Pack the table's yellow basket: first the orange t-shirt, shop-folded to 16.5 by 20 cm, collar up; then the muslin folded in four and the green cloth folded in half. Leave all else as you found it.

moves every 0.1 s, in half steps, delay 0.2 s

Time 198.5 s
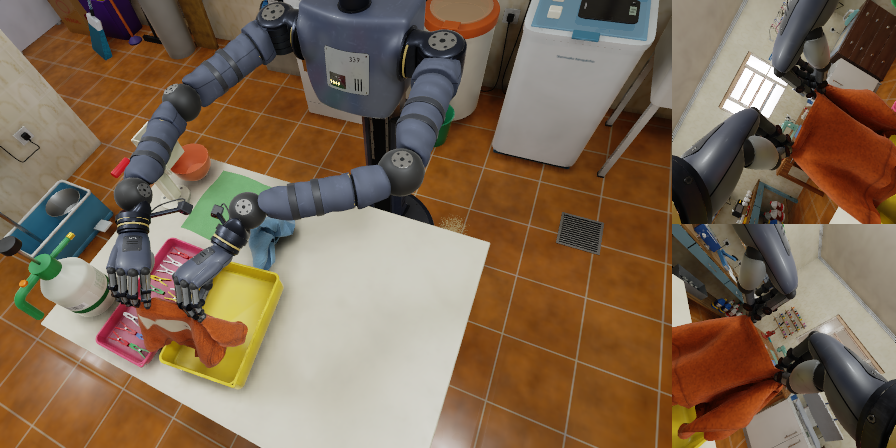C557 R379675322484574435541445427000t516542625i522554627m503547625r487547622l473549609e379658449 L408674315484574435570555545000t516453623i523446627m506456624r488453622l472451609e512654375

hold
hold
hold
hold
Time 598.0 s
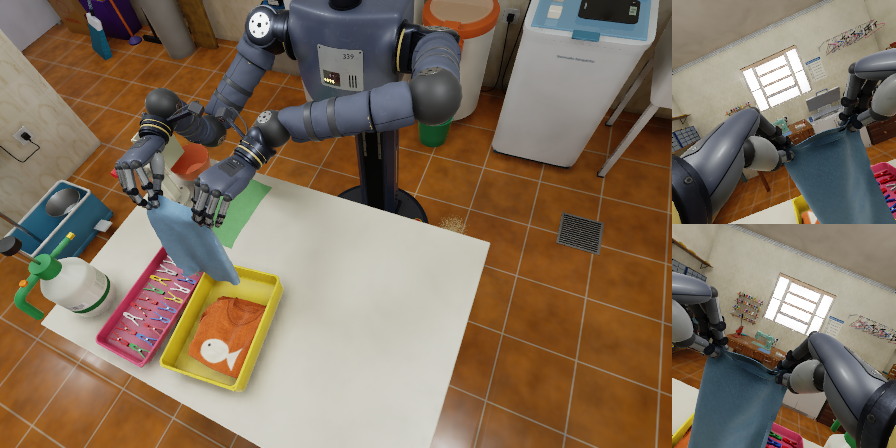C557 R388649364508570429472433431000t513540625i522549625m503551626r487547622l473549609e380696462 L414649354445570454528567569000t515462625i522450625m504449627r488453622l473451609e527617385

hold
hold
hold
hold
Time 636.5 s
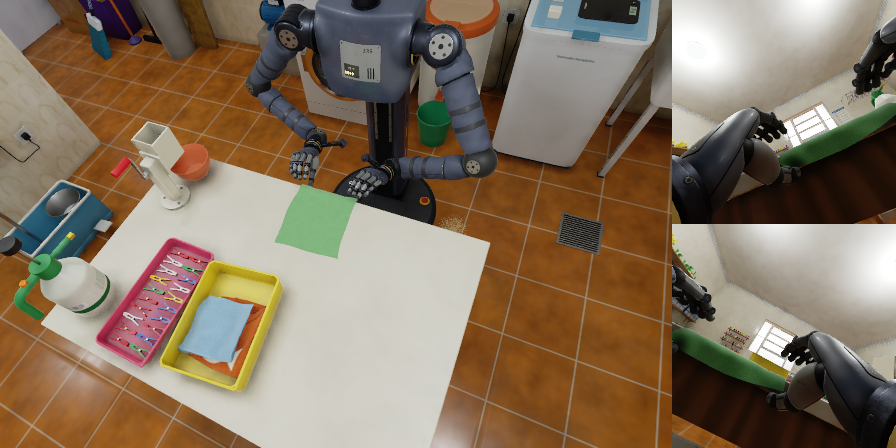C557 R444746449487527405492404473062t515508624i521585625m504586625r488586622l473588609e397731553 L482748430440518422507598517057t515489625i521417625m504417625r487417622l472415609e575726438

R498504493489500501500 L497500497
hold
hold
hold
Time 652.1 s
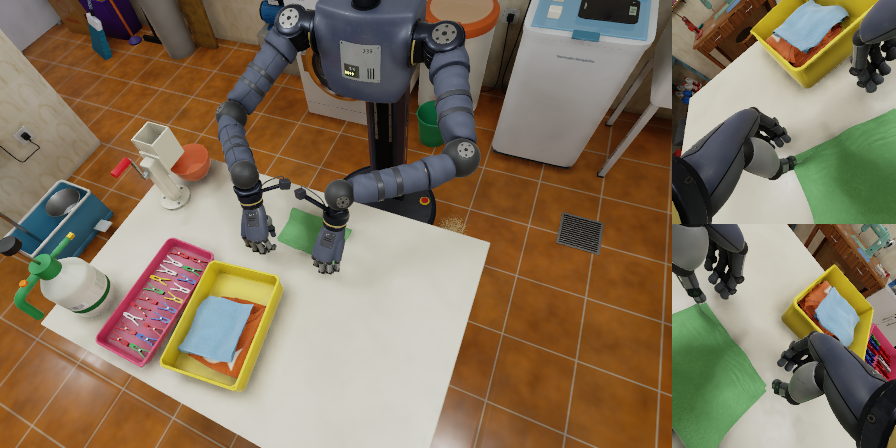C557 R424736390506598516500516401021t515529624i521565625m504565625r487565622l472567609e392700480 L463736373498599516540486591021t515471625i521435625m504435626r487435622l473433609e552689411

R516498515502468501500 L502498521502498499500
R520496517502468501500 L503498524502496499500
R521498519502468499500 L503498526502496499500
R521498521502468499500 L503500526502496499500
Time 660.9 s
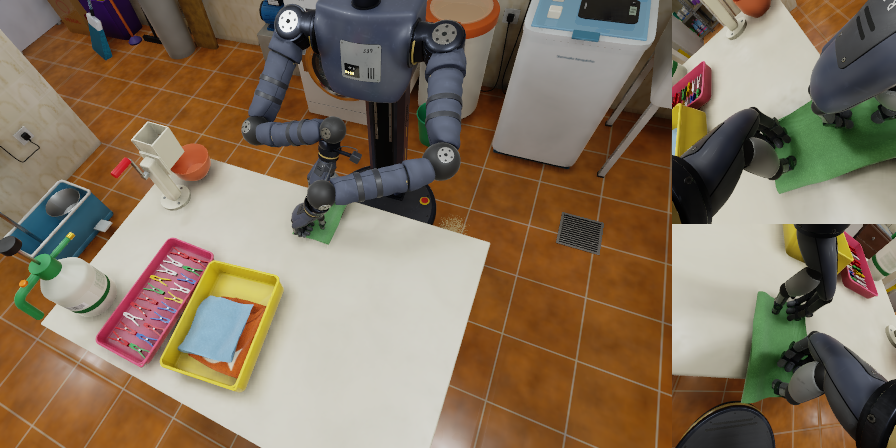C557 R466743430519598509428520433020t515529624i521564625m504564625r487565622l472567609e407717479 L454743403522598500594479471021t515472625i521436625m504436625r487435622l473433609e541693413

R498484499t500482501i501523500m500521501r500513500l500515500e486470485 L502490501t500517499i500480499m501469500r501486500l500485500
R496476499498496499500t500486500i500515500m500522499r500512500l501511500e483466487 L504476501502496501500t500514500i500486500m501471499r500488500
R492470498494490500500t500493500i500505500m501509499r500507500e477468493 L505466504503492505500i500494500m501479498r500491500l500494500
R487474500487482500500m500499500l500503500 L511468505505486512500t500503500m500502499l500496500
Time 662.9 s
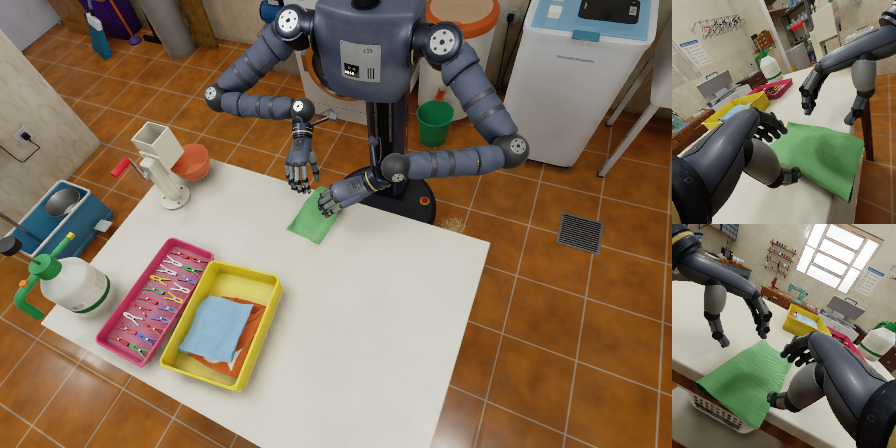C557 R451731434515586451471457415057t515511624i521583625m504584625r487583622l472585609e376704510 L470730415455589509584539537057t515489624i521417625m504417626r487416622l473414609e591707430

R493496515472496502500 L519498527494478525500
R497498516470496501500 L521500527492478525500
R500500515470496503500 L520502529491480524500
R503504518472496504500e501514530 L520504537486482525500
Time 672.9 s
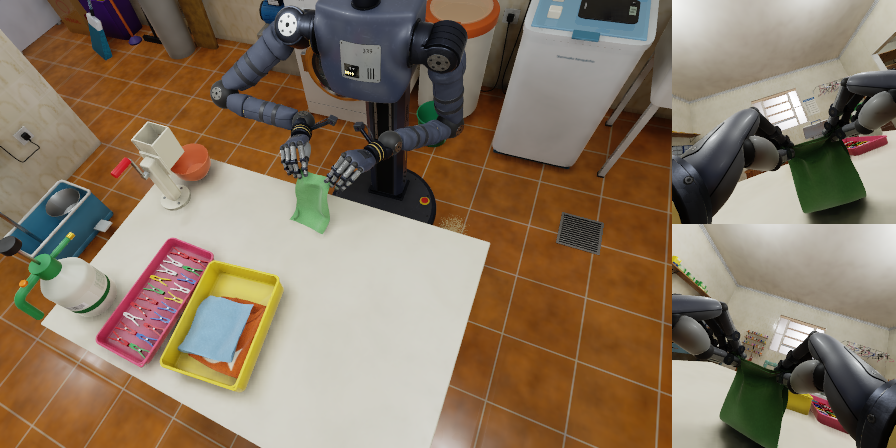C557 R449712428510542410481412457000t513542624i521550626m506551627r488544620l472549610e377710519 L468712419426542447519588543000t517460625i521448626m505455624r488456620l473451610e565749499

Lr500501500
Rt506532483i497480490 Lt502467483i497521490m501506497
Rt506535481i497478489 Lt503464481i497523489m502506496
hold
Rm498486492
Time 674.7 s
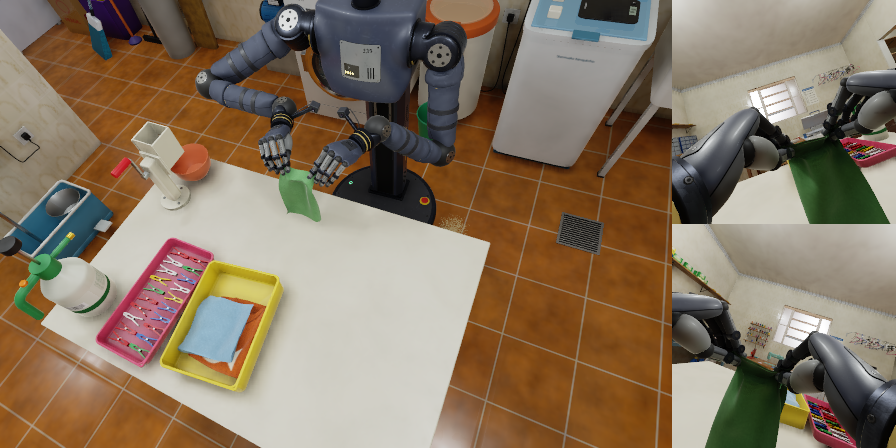C557 R439693417514551415478418447000t514543624i522551626m508552628r488544620l472549610e370693515 L459693409430551451523582553000t517459625i521448626m503456624r488457620l473451610e552744460

R465462464505498497500 L472462462505498497500e479450416
R464468462 L468468461504498499500e481450425
R460474461502498499500 L464474460504496499500e478456441
R458480458 L465480458e477460453
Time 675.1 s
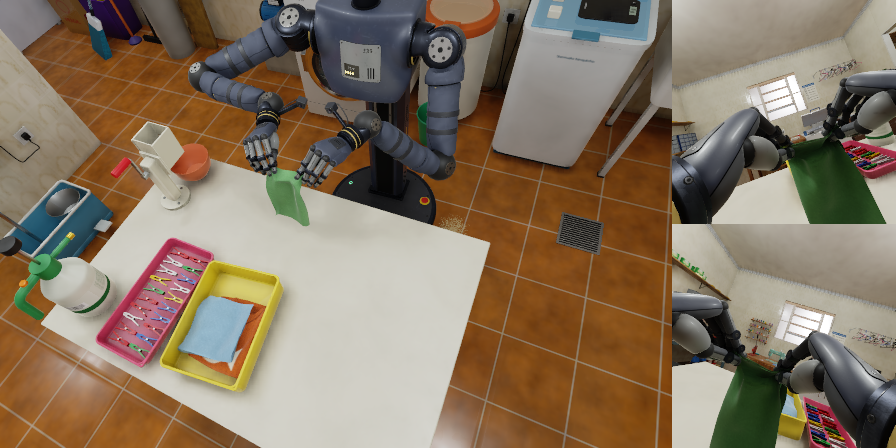C557 R433685410516554417477421444000t514543624i522551626m508553628r488544620l472549610e368686514 L453684401431554452523579556000t517459625i521448626m503456624r488457620l473451610e547734442

R456482458502498499500 L462484459502498499500e480458454
R456486458 L461486457e479460460
R456486458502498501500 L461486457502498499500e478458462
R456488458502498501500 L461488457e482456463
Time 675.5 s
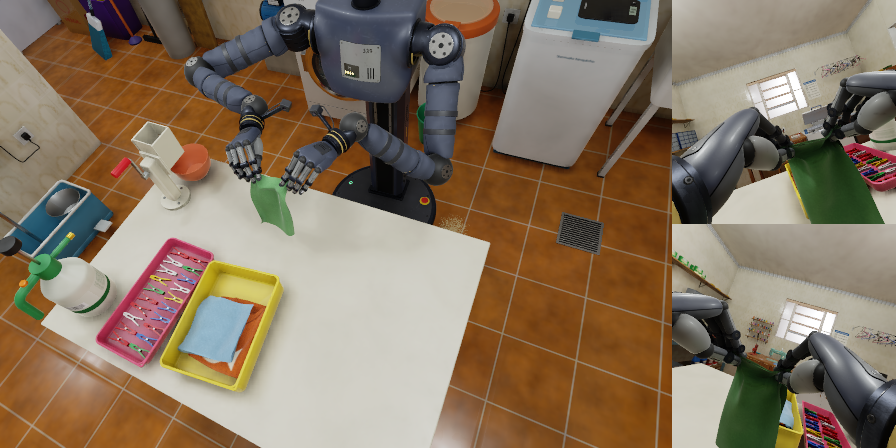C557 R424680401518555419477422442000t514543624i522551626m508553628r488544620l472549610e367682514 L444680393433556452523578558000t517459625i521448626m503456624r488457620l473451610e542726433

R456490458502498499500 L463488457500498500500e486452462
R459490456 L463490455500496500500e486452464
R462492453500498500500 L466492452e480460475
R463494451 L467494450502498501500e475472486
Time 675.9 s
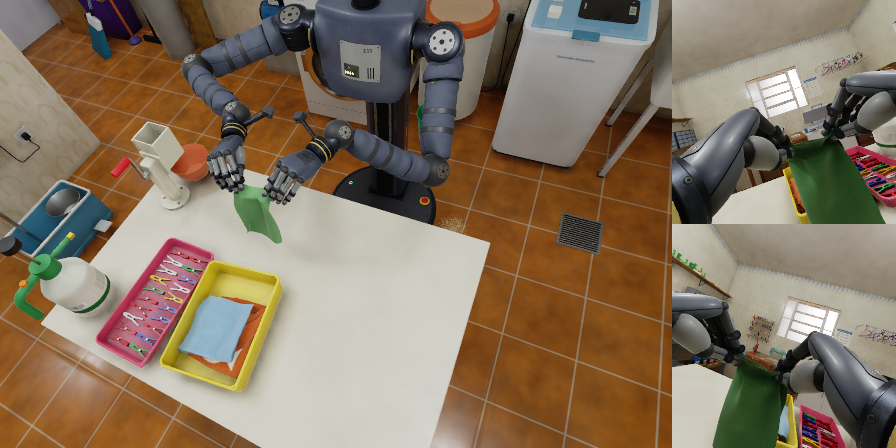C557 R416678392519557420478423440000t514543624i522551626m508553628r488544620l472549610e368679511 L436678384434557451522577559000t517459625i521448626m503456624r488457620l473451610e539716425

R465496450502498501500 L469496449
R468496448 L474496448500498500500
R473498446 L477498445
R475498444500500500500 L479498444500496500500
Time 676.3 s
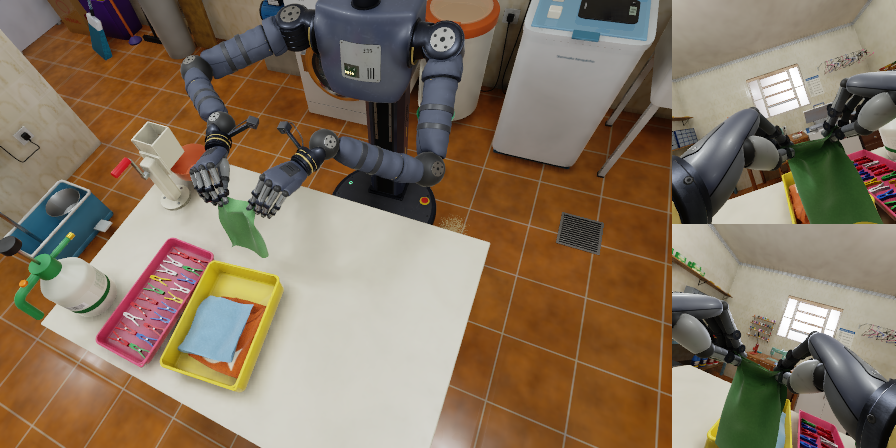C557 R408677381520557421479423439000t514543624i522551626m508553628r488544620l472549610e369677505 L428677374434557451522577560000t517459625i521448626m503456624r488457620l473451610e533711423

R475500444500498500500 L479498444
R475500444 L479498446
R475500444 L479500444e478468489
R475500444500498500500 L479500444500498500500e476466491
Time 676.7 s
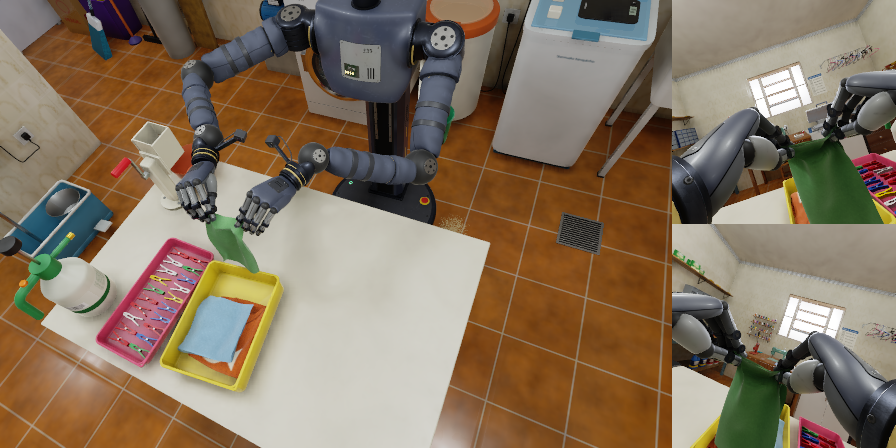C557 R403677369521557421479423439000t514543624i522551626m508553628r488544620l472549610e373676497 L423676362435557450521577561000t517459625i521448626m503456624r488457620l473451610e528706421

R475498444 L479500444e473466494
R475498444 L479500444500498500500
R477500445 L479500444
R477502445499500502500 L481500444498498499500
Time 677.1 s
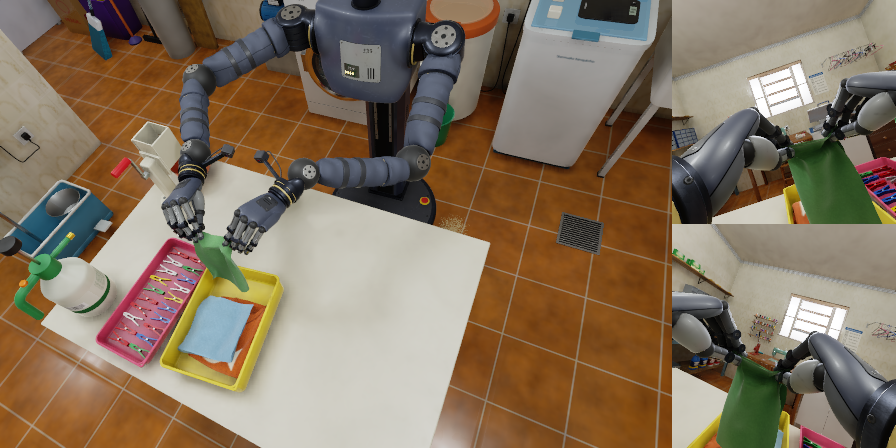C557 R398676357523557421480424439000t514543624i522551626m508553628r488544620l472549610e378673487 L419677351436557450520577561000t517459625i521448626m503456624r488457620l473451610e522698420

R477500445 L481500446e465452498
R477500445500498500500 L480500448500498500500e465440498
R480500450 L483498451e462436501
R483500459 L487498459500498500500e460442507
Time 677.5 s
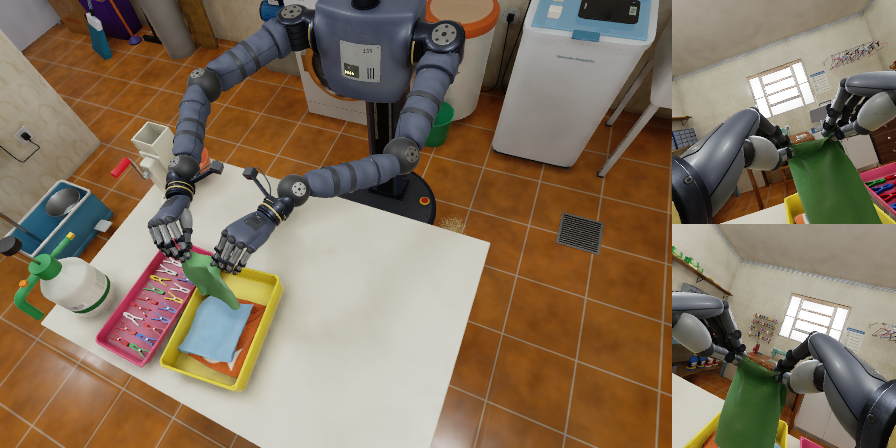C557 R393677346523557421481423439000t514543624i522551626m508553628r488544620l472549610e387669476 L414677339436557449520577561000t517459625i521448626m503456624r488457620l473451610e514688420

R488500471t506533482i496478489m497486492 L491500468e463452512
R493498483t505530485i497480491m497487493 L496500480e472468510
Rt504527487i497482491 L498498491e488482507
R498498499t504524490i497483493m496488494r500501501 L501498498t502466482
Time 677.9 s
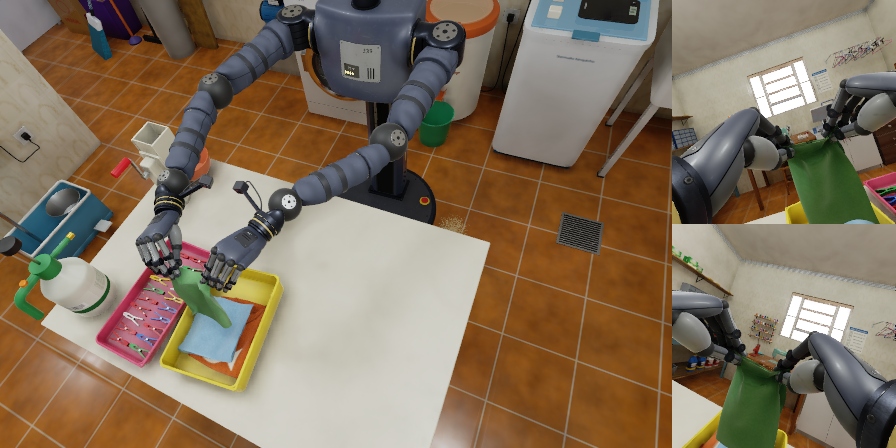C557 R390677337524557421481423439000t514543624i523551626m509553628r488544620l472549610e397667467 L411676331436557448519577561000t517459625i521448626m503456624r488457620l473451610e507678422

Rt504521492i498485494m498490495
Rt505520492 Lt503465481
Rt506524489i499482492m502489494
Rt504518493i497487495m501491495 Lt502467483i497523490m502506497
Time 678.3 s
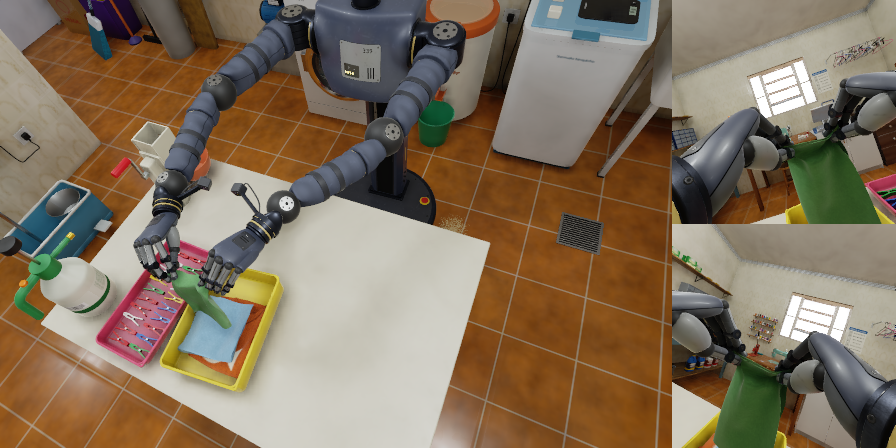C557 R390676337523557421481423439000t512542625i522551626m503552628r488545621l472549610e398667467 L411676331437557448519577561000t517459625i521448626m503456624r488457620l473451610e506677422

Rt504519492i497486494m500490495 Lt501473487i498520491m502504498r500499500
Rt505523490i498484493 Lt502469484i497521490m502505497
Rt506526488i498482492m501489494r500499499 Lt502466482i497523489m501506496
Rt506528487i496482492m502488494 Lt502465481i497524488m500508495r500501500
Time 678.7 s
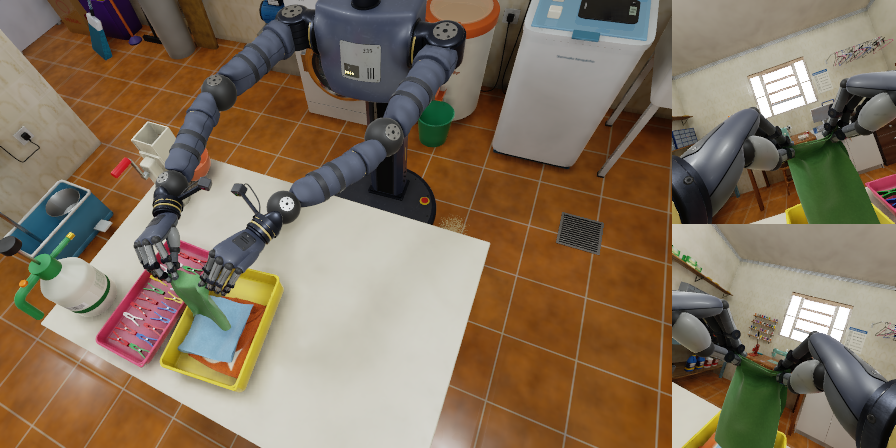C557 R390677337523557421481423439000t512542624i522551626m503552627r488546621l472549610e398667467 L411676331437557448519577561000t517459625i521448626m504456624r488457620l473451610e506677422

Rt504519492i496487494m501491495r499500500 Lt499472487i496520491m498507496r501500500
Rr500501501 Lt498478490i497517493m498505497r500499500
Rt504518493i497487495 Lt498479491
Rt504517494i496488495 Lt497483493i496515494m500501499r499498501
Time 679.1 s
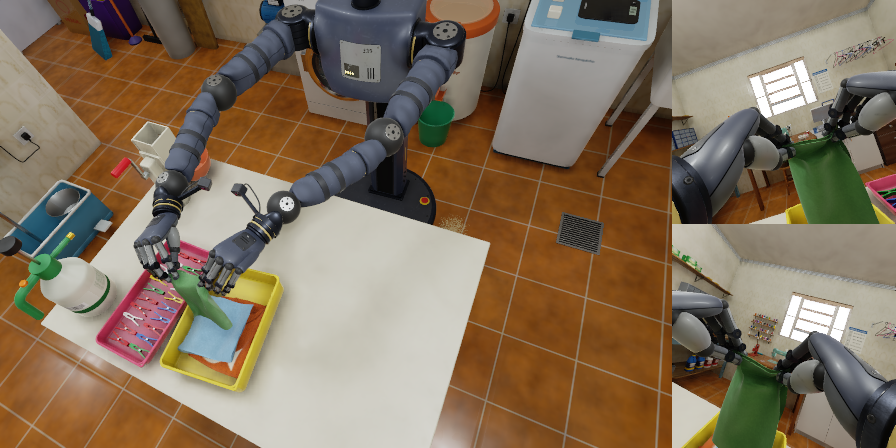C557 R390677337523557421481423439000t513542624i523550626m503552627r488545620l472549610e397667467 L411676330437557448519577561000t520459625i523447626m505456624r489457620l473451610e506677422

hold
hold
Rt506521492i498485494 Lt499480491i498517493m500502499r500501500
Rt506524490i498482493m502490495r500499499 Lt500477489i499519492m500503498
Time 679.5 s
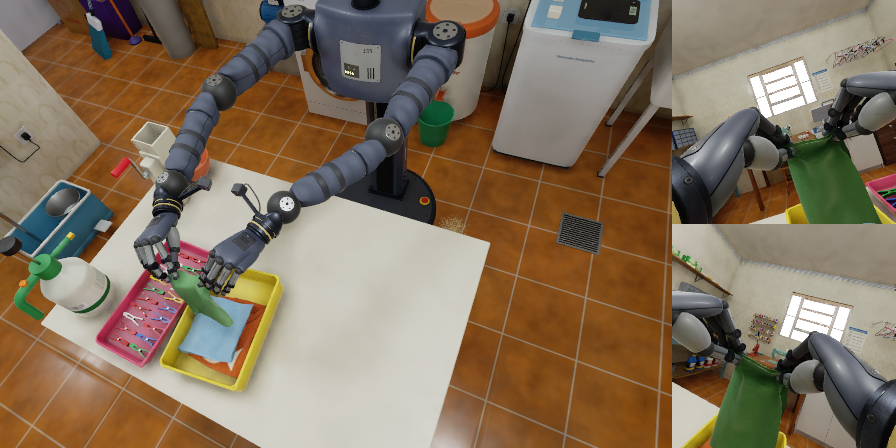C557 R390677337523557421481423439000t511543624i521552626m502551627r488546621l472549610e398667467 L411676331437557448519577561000t518459625i521446627m505456624r488455621l473451610e506677422

Rt507526488i499481492m503489495 Lt500474488i500521491m500504498
Rt507530485i498479490m503488493r500499499 Lt500471486i502523491m500505498r501501499
Rt506533483i496478490m502487493 Lt501468483i502525489m501505497r501501499
Rt507534482i497477489m500486492 Lt500468482i499526488
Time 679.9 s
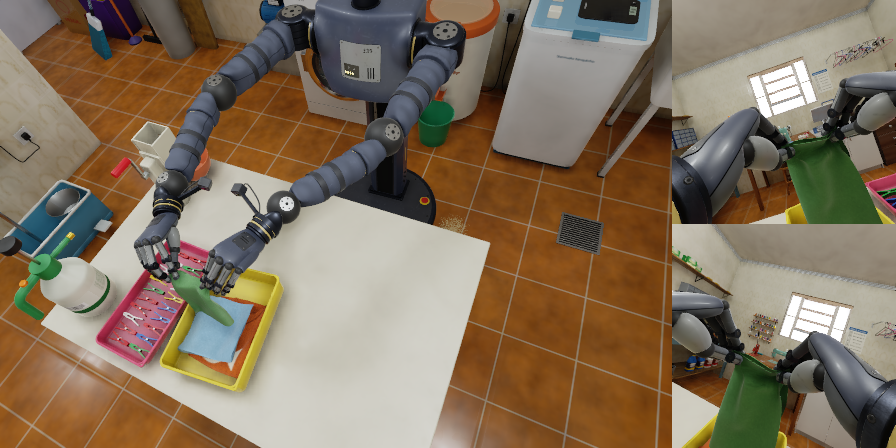C557 R390677337523557421481423439000t513543624i522551626m504552627r488545620l472549610e398667467 L411676331437557448519577561000t520458624i518446627m504457623r488456621l473451610e506677422

Rt505526488i497481492m499488494 Lt497475488i497521491m500499500
Rt504519492i498486494m500491495r500502501 Lt496483493i498517493m500496502r499498501 B501500500
Rt504517494i498487495 Lt496481492i498518493m500497502 B508500500
Lt496485494i498517494m500498502 B522500500
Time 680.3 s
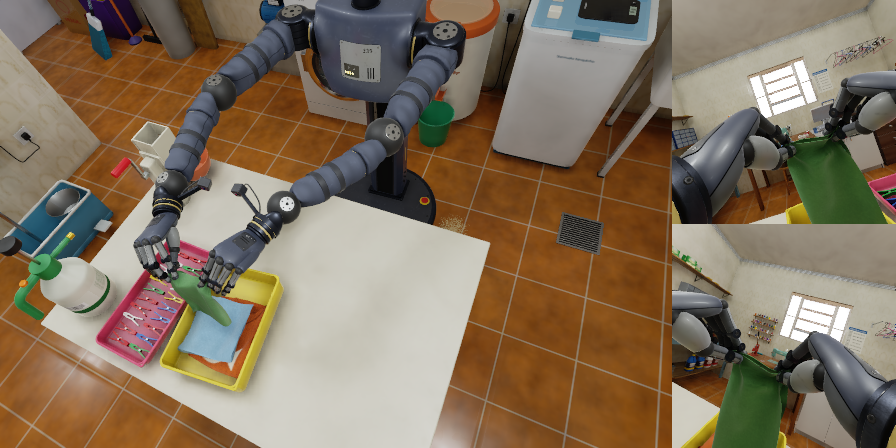C557 R390677337523557421481423439000t512543624i522551626m503552627r488544620l472549610e397667467 L411676330437557448519577561000t521457624i522446627m505461621r489456620l473451610e506677422

B536500500
Rt504517493 B545500499
B547500499
Li496515494 B543500499
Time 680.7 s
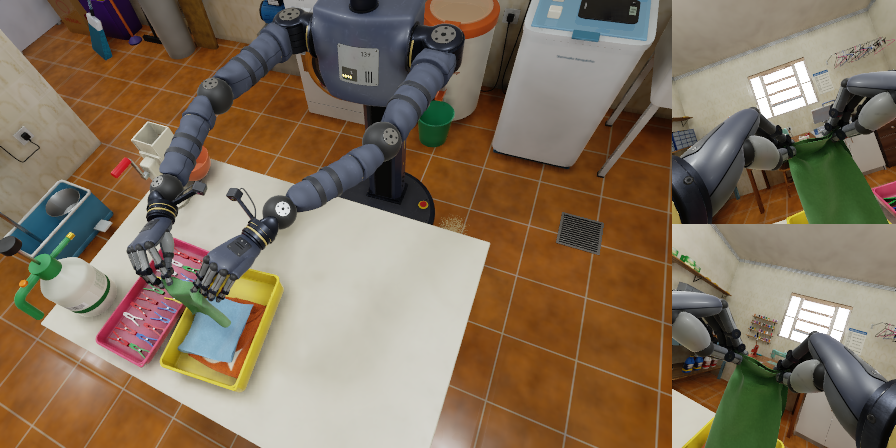C557 R386676328523557421481423439000t513543625i523551626m503552627r488546621l472549610e392667454 L407675321437557448519577561000t520459624i524447627m505458623r488455621l473451610e501677409

B532500500
B517500500
hold
hold
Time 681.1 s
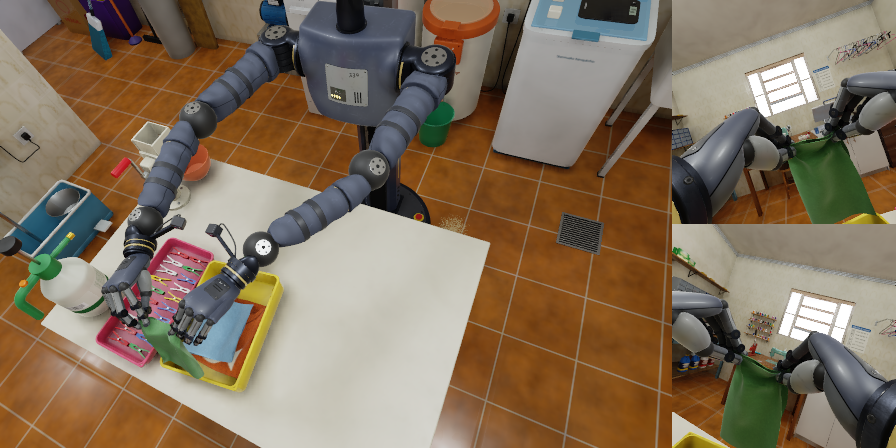C557 R378678310523558422481424438000t513542624i523550626m503552627r488546621l472549610e386667442 L399678303437558449520576562000t520459624i524447627m505459623r488455621l473451610e496677396

hold
hold
hold
hold
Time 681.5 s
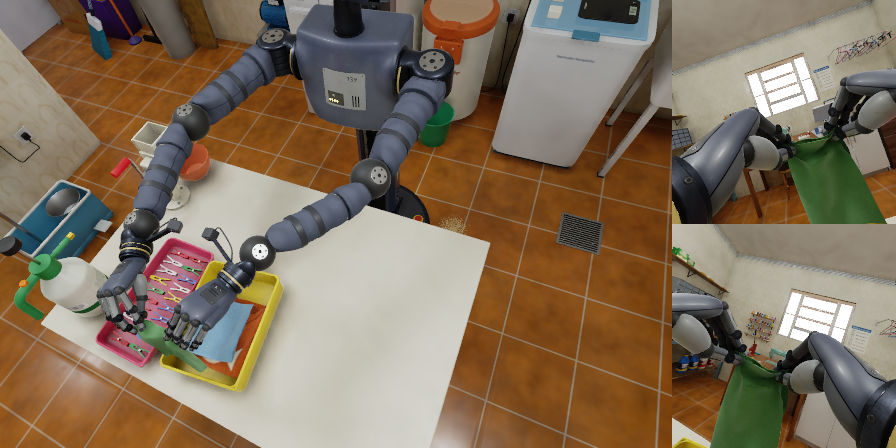C557 R379675312523557421481423439000t513542624i523550626m503552627r488546621l472549610e385667443 L400676306437557448519577561000t520458624i524446627m505458623r488455621l473451610e497678396

hold
hold
hold
R503492509 L503492509
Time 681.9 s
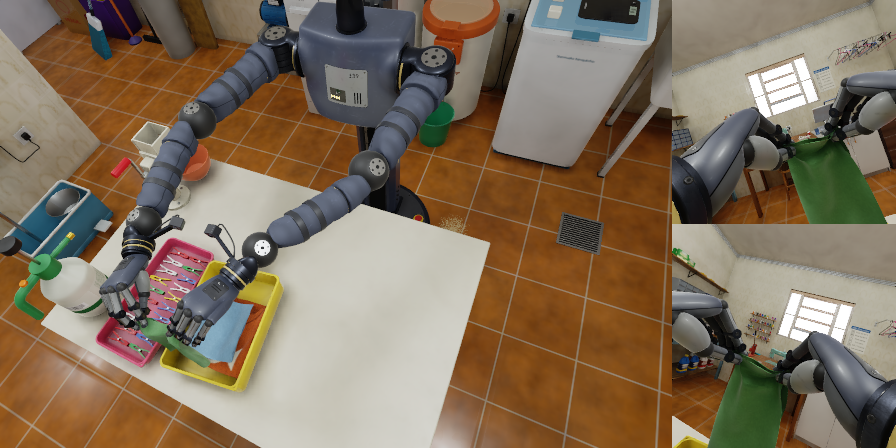C557 R379678311523557422481424438000t513542624i523550626m503552627r488546621l472549610e387667441 L400678304437558449520576562000t520458624i524446627m505458623r488455621l473451610e496677397

hold
hold
hold
hold
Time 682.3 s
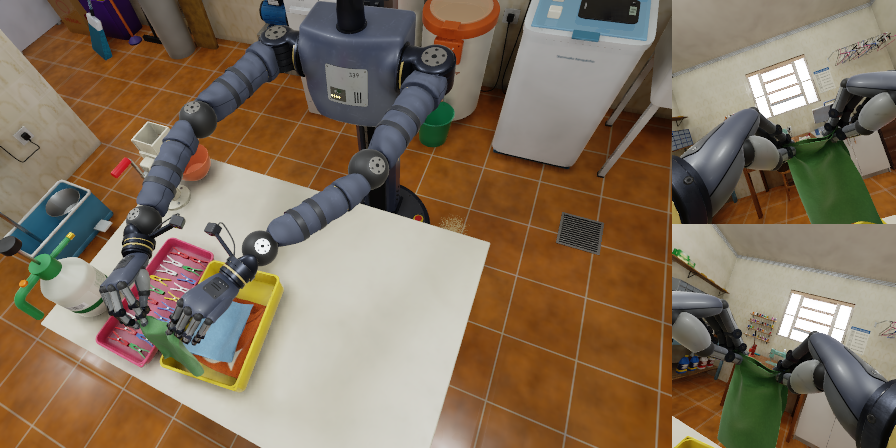C557 R379676312523557421481423439000t513542624i523550626m503552627r488546621l472549610e387667441 L400676306437557448519577561000t520458624i524446627m505458623r488455621l473451610e496677397

hold
hold
hold
hold
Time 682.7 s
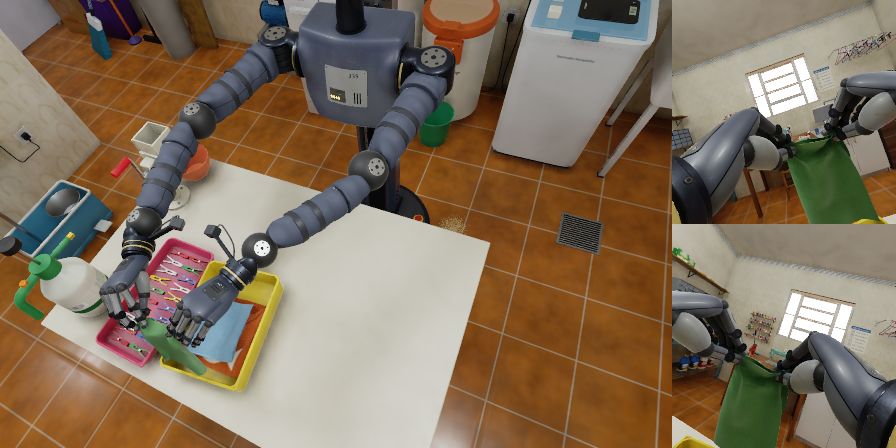C557 R379677312523557421481423439000t513542624i523550626m503552627r488546621l472549610e387668441 L400676305437557448519577561000t520458624i524446627m505458623r488455621l473451610e496677397

hold
L502498501
hold
hold
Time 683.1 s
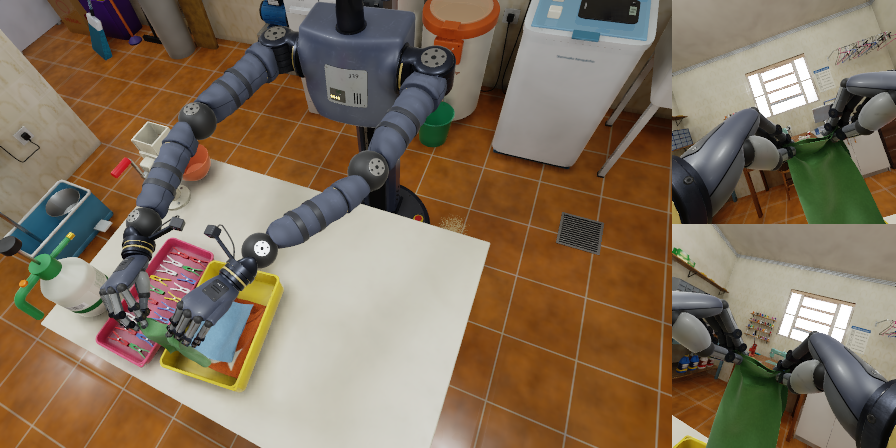C557 R379677312523557421481423439000t513542624i523550626m503552627r488546621l472549610e387668441 L400677305437557448519577561000t520458624i524446627m505458623r488455621l473451610e496677397

hold
hold
hold
hold
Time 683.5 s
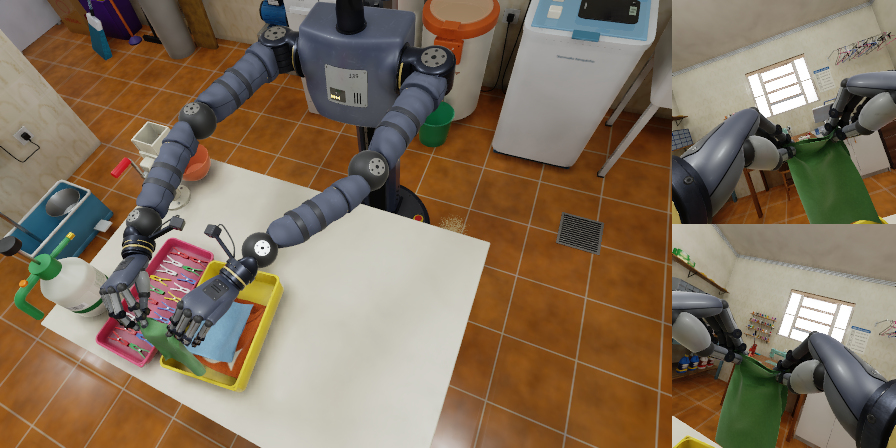C557 R379677312523557421481423439000t513542624i523550626m503552627r488546621l472549610e387668441 L400677305437557448519577561000t520458624i524446627m505458623r488455621l473451610e496677397

hold
hold
hold
hold
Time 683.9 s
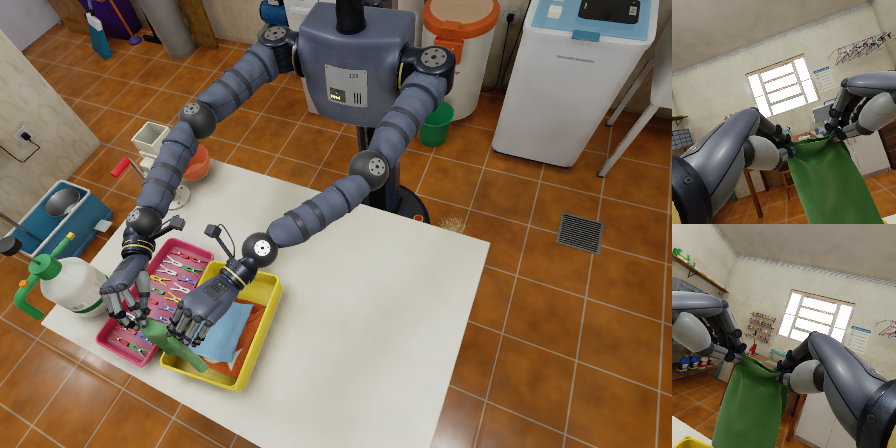C557 R379677312523557421481423439000t513542624i523550626m503552627r488546621l472549610e387668441 L400677305437557448519577561000t520458624i524446627m505458623r488455621l473451610e496677397

hold
hold
hold
hold
